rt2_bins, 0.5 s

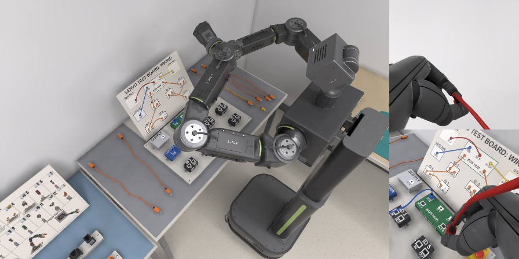R 528 0 1061, -30 28 -91, 91 36 -19, 2, tips 12 28 104, 14 47 106, 5 38 53, -8 36 47, -18 34 43. L 557 42 1387, 69 -42 -58, -64 0 -77, 2, tips 14 -28 104, 14 -48 105, 5 -38 53, -9 -36 47, -18 -35 43. Base. Camera -21 725 2067, 37 -40 -84, -75 -66 -2

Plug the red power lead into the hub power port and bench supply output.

0 162 156 117 133 123 102 255 128 128 128 128 128 128 128 128 128 128 128 128 128 128 128 136 203 71 128 165 128 255 128 128 128 128 128 128 128 128 128 128 128 128 128 128 128 128 128 128
